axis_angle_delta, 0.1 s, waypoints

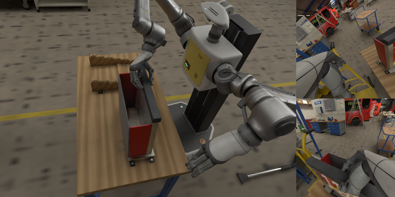R 508 171 347, -11 57 -81, 99 5 -10, 30, tips 13 18 134, 26 66 136, 6 64 135, -11 46 60. L 454 579 403, 0 0 -100, -100 0 0, 104, tips 9 10 133, 25 -112 135, 6 -113 135, -11 -113 131. Base. Camera 763 726 970, -30 -58 -76, -93 36 9

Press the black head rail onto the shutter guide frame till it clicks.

right position: 0.0 -0.1 -0.7; rotation: 0.41 0.07 -0.91 0.8; gripper: 1.7; thumb: -0.1 4.2 -1.4; index: -0.4 -2.2 -0.9; middle: -0.1 -2.1 -1.2; ring: 0.0 -0.1 0.2
left position: 0.1 0.0 0.0; rotation: 0.72 -0.70 -0.06 0.1
base: 0.0 0.0 0.0
